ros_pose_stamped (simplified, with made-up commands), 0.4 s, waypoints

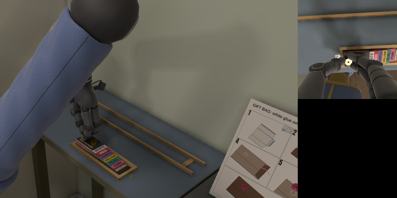R 482 8 54, 1 -1 -100, 15 -99 1, 9, tips 0 -17 176, 15 10 177, -15 19 178. Base. Camera 90 -1007 775, 46 74 -48, 86 -51 4
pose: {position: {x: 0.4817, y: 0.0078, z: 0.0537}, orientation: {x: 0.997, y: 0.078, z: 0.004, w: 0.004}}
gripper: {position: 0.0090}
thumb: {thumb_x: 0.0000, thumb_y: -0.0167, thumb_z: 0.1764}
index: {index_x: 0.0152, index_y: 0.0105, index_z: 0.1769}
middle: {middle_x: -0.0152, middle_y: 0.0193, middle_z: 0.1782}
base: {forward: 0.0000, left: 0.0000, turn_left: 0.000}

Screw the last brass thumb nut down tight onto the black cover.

pose: {position: {x: 0.4837, y: 0.0056, z: 0.0537}, orientation: {x: 0.951, y: -0.310, z: 0.005, w: 0.004}}
gripper: {position: 0.0000}
thumb: {thumb_x: 0.0000, thumb_y: -0.0121, thumb_z: 0.1748}
index: {index_x: 0.0152, index_y: 0.0097, index_z: 0.1764}
middle: {middle_x: -0.0152, middle_y: 0.0147, middle_z: 0.1769}
